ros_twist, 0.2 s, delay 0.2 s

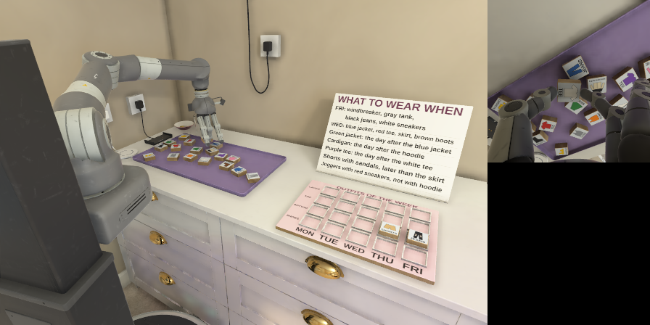R 735 13 66, -3 -2 -100, -77 -64 4, 41, tips 0 -33 176, 30 117 164, 0 31 178, -30 117 163. Base. Camera -382 -500 533, 85 26 -45, 27 -96 -4

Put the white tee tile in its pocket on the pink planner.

twist: {linear: {x: -0.142, y: -0.224, z: 0.015}, angular: {x: -0.01, y: 0.01, z: 0.90}}
gripper: {position: 0.026}
thumb: {thumb_x: 0.000, thumb_y: 0.000, thumb_z: 0.000}
index: {index_x: 0.000, index_y: 0.000, index_z: 0.000}
middle: {middle_x: 0.000, middle_y: 0.000, middle_z: 0.000}
ring: {ring_x: 0.000, ring_y: 0.005, ring_z: -0.004}
cmd_vel: {linear: {x: 0.000, y: 0.000}, angular: {z: 0.00}}
